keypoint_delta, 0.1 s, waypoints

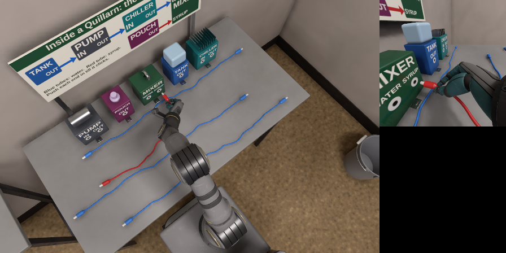R -66 1085 520, -46 65 61, 80 0 60, 0, tips 14 31 105, 13 47 106, 5 37 56. Base. Camera 1139, 2 94 35, 100 -2 0

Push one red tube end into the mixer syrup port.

R491501511498499501498499501t500511496i502488496m500500500 B500501501
